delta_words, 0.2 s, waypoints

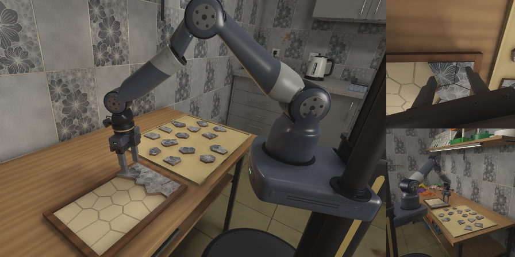R -180 430 623, 13 99 -3, 28 -1 96, 59. Base. Camera 479, 3 41 91, 100 -8 0

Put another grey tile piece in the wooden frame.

R right 17 up 14 away 31 tipleft 1 open 7 B500500500
